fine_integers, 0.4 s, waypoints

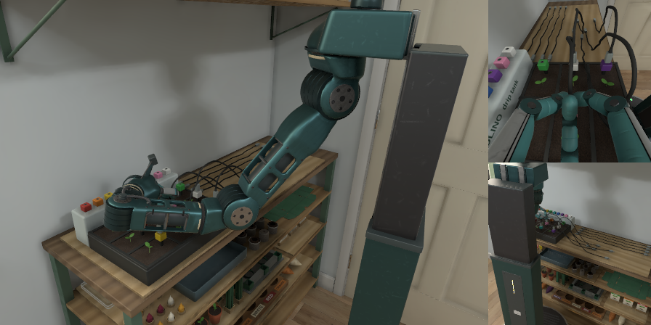R 469 110 983, -3 -86 -51, -82 31 -48, 4, tips 0 -8 153, 10 6 149, 11 -6 132. Base. Camera -101 779 1476, 41 -82 -41, -89 -46 3
46918,11010,98327,10736,-21171,11871,438,0,-782,15319,974,563,14873,1074,-620,13183,0,0,0

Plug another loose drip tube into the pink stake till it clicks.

46918,11010,96727,10859,-21065,11774,1089,0,1769,13669,-999,-580,13269,1102,-630,13078,-21,0,1
